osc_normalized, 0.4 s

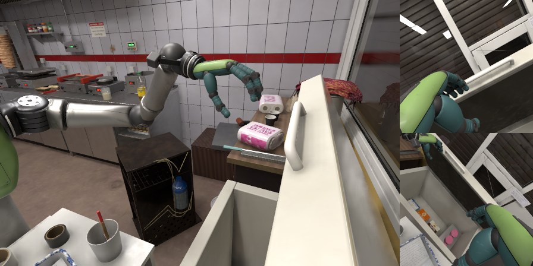R 462 0 1470, 0 0 -100, 88 47 0, 96, tips 15 -12 123, 21 106 124, 4 106 125, -13 107 122, -28 104 102. L 694 446 1315, 61 -9 -79, -79 -15 -59, 60, tips 15 -11 125, 21 -85 126, 4 -86 125, -12 -84 122, -27 -86 109. Camera 891 57 1459, -56 70 -44, 80 60 -4

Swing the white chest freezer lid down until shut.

[0.000, 0.000, 0.000, 0.000, 0.000, 0.000, -1.00, 0.000, 0.000, 0.000, 0.000, 0.000, 0.000, 0.000, 0.000, 0.000, 0.000, 0.000, 0.000, 0.000, 0.000, 0.000, 0.445, -0.053, 0.175, -0.006, -0.022, 0.005, -0.12, 0.000, -0.033, 0.000, 0.000, 0.019, -0.001, 0.000, 0.014, -0.003, 0.000, 0.000, 0.000, 0.000, 0.008, -0.001]
